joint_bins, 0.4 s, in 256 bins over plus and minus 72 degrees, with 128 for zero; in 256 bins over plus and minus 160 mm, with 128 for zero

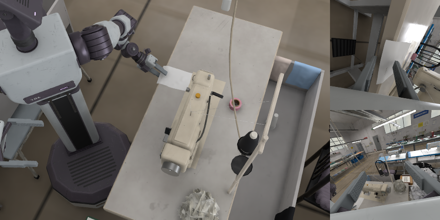R joints 78 63 -31 144 -42 2 -55, 399 -63 1480, 41 91 -7, 91 -41 -3, 104. L joints -47 31 -51 49 71 -9 10, -65 530 755, 54 58 -61, 42 45 79, 44. Torso joints 878. Camera 870 98 2419, -40 19 -90, 41 91 1

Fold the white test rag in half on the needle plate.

128 128 128 128 128 128 128 255 125 131 128 136 130 125 125 48 128
